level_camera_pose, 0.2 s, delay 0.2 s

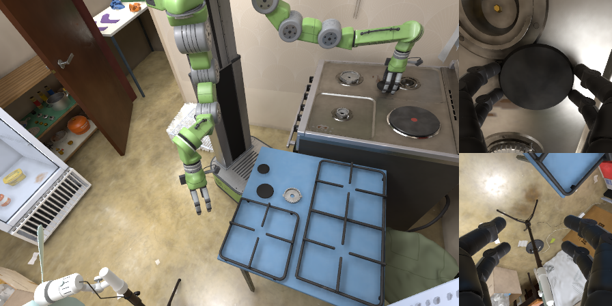R -229 771 415, -3 93 -37, 38 -33 -87, 69, tips 18 -43 147, 18 42 147, -18 42 147, -18 -42 147. L 658 805 996, 1 100 0, -38 0 -93, 88, tips 18 54 147, 18 -50 147, -18 -51 146, -18 53 146. Base. Camera 1659, -12 76 63, 99 16 0
R443693354497593463538467413069t500500500i500500500m500500500r500500500 L665701499501600500462500407088t500500500i500500500m500500500r500500500 B500500500

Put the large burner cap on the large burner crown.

R443693354497593463538467414070t500499499 L664700499501600500462500407071t500493500i500515500m500515500r500482500
